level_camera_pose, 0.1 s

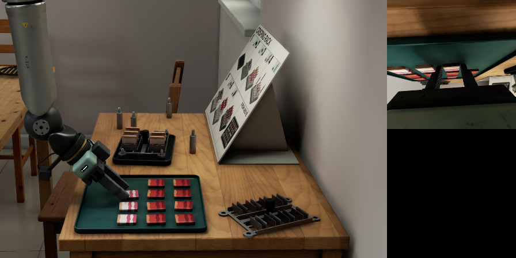R -142 544 1209, 70 70 9, -12 0 99, 41. Base. Camera 564, 1 31 95, 100 -2 0
R464636552570570509488500599041 B500500500

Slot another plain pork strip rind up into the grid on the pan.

R465636552570570509488500599038
